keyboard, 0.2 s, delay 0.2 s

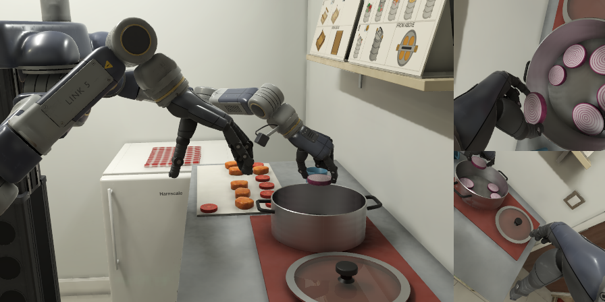R -34 219 738, 0 100 0, 98 0 22, 96, tips 15 -12 123, 21 106 124, 4 106 125, -13 107 122, -28 104 102. L 225 359 1108, 22 91 36, -85 -1 53, 39, tips 15 -9 125, 15 -83 126, 6 -44 67, -10 -41 60, -21 -40 54. Base. Camera 490, -1 25 97, 100 2 0

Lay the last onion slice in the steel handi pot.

L> d1 s1 x15
